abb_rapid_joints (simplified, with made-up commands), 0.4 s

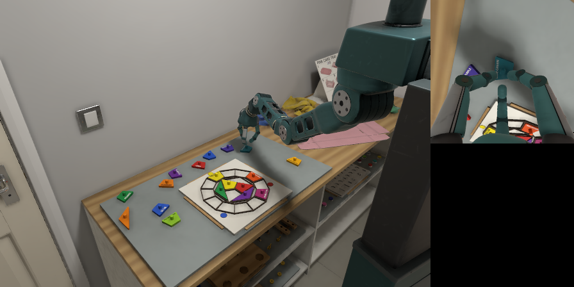R joints 10 45 54 18 -58 155, 691 -74 71, 8 2 -100, -98 -19 -8, 23, tips 0 -20 152, 17 10 153, -17 10 152. Torso joints 689. Base. Camera -357 595 785, 78 -37 -51, -45 -89 -4
MoveAbsJ [10.0,45.3,53.7,17.7,-57.8,155.2], v10, fine, tool0;
g_MoveTo 23.0;
Set_thumb [0.0,-19.9,152.5];
Set_index [17.3,10.0,152.8];
Set_middle [-16.9,9.8,151.9];
Set_torso [689.3];
Set_base [0.0,0.0,0.0];

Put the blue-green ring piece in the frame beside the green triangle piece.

MoveAbsJ [10.0,45.5,52.7,18.0,-56.5,154.6], v10, fine, tool0;
g_MoveTo 23.3;
Set_index [17.8,9.8,152.9];
Set_middle [-17.7,10.3,152.4];
